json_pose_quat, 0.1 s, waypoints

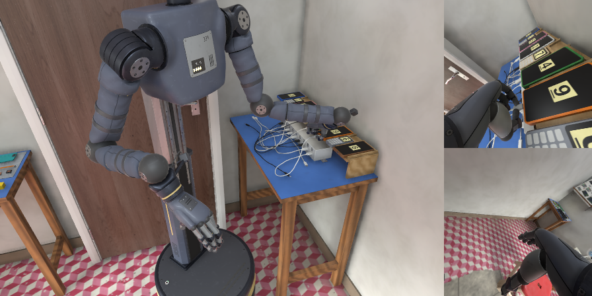R 339 -303 209, 0 0 -100, 99 17 0, 96, tips 15 -12 123, 21 106 124, 4 106 125, -13 107 122, -28 104 102. L 323 492 104, -13 10 -99, 91 -39 -16, 0, tips 12 -38 105, 19 -57 109, 6 -45 63, -10 -43 56, -22 -42 51. Base. Camera 752 -672 830, -55 64 -54, 78 62 -5
{"right": {"position": [0.339, -0.303, 0.209], "rotation": [0.000, -0.644, -0.765, 0.000], "gripper": 0.096, "thumb": [0.015, -0.012, 0.123], "index": [0.021, 0.106, 0.124], "middle": [0.004, 0.106, 0.125], "ring": [-0.013, 0.107, 0.122], "little": [-0.028, 0.104, 0.102]}, "left": {"position": [0.323, 0.492, 0.104], "rotation": [0.080, -0.833, -0.546, 0.028], "gripper": 0.000, "thumb": [0.012, -0.038, 0.105], "index": [0.019, -0.057, 0.109], "middle": [0.006, -0.045, 0.063], "ring": [-0.010, -0.043, 0.056], "little": [-0.022, -0.042, 0.051]}, "base": [0.000, 0.000, 0.000]}

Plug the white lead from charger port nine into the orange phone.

{"right": {"position": [0.340, -0.300, 0.209]}, "left": {"position": [0.331, 0.502, 0.104], "rotation": [0.080, -0.819, -0.568, 0.028], "thumb": [0.022, -0.063, 0.087], "index": [0.025, -0.031, 0.086], "little": [-0.022, -0.041, 0.052]}, "base": [0.000, 0.000, -0.001]}
